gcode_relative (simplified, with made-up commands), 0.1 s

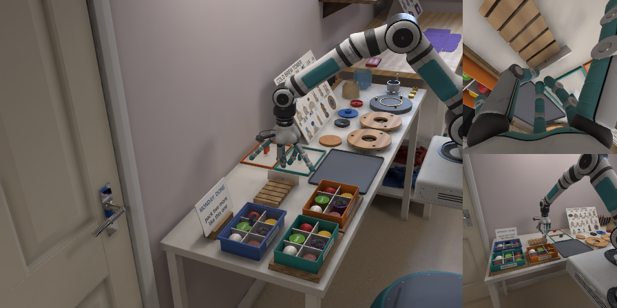R 611 140 94, -1 1 -100, -1 -100 -1, 14, tips 0 -15 147, 113 -37 129, 9 12 147, -9 12 147, -113 -37 129. Base. Camera -2 1631 988, 43 -77 -47, -89 -46 -6

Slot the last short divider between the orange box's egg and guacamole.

G91 G1 X2.0 Y-0.4 Z-6.1 A0.0 B0.0 C0.0 S15.0
